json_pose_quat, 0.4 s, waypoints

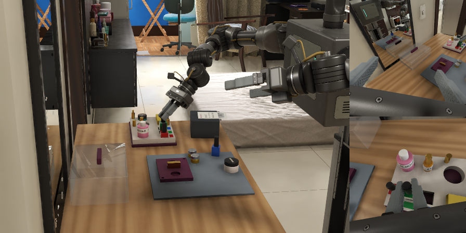R 550 -289 936, 69 25 -68, 34 -94 0, 16. L 460 394 1244, 71 -62 -32, -70 -61 -38, 110. Base. Camera 801 1455 1577, -16 -93 -34, -99 16 1
{"right": {"position": [0.550, -0.289, 0.936], "rotation": [0.069, -0.901, -0.161, -0.396], "gripper": 0.016}, "left": {"position": [0.460, 0.394, 1.244], "rotation": [0.090, 0.687, -0.435, 0.575], "gripper": 0.110}, "base": [0.000, 0.000, 0.000]}

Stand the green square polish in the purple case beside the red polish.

{"right": {"position": [0.551, -0.288, 0.925], "rotation": [0.070, -0.899, -0.165, -0.399], "gripper": 0.010}, "left": {"position": [0.460, 0.395, 1.244]}}
